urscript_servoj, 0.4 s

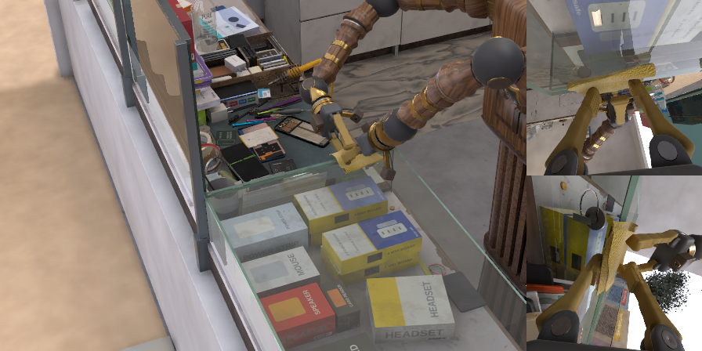R joints 74 55 73 80 -3 -58 -29, 472 -186 145, 0 97 -24, 0 24 97, 34. L joints 116 -9 36 92 -115 7 57, 462 -145 164, 14 -66 -74, 98 21 0, 45. Torso joints 439. Camera 1174 1350 1365, -24 -76 -61, -94 34 -5
servoj([1.2833, 0.9520, 1.2816, 1.4043, -0.0542, -1.0153, -0.5055]) # right
rq_move(169) # right
servoj([2.0242, -0.1577, 0.6363, 1.5978, -2.0101, 0.1196, 0.9958]) # left
rq_move(139) # left
set_torso([0.439])

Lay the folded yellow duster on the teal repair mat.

servoj([1.2898, 0.9627, 1.2792, 1.4008, -0.0549, -1.0306, -0.5030]) # right
rq_move(255) # right
servoj([2.0231, -0.1597, 0.6335, 1.5947, -2.0099, 0.1234, 0.9982]) # left
